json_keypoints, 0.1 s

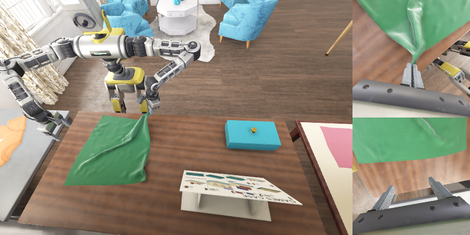R 485 -204 938, 0 0 -100, 100 -2 0, 88. L 311 273 909, 14 -20 -97, -82 -58 0, 3. Base. Camera 879 511 1674, -57 -9 -82, -7 100 -6
{"right": {"points": [484.4, -204.4, 1058.4, 430.8, -203.4, 938.2, 539.1, -205.5, 938.7]}, "left": {"points": [294.4, 296.5, 1025.6, 301.5, 266.1, 909.2, 320.1, 279.3, 909.1]}, "base": [0.0, 0.0, 0.000]}

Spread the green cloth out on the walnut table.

{"right": {"points": [484.5, -204.2, 1058.4, 430.9, -203.3, 938.1, 539.2, -205.5, 938.6]}, "left": {"points": [288.0, 295.7, 990.8, 290.8, 270.7, 872.9, 310.1, 285.1, 872.7]}}
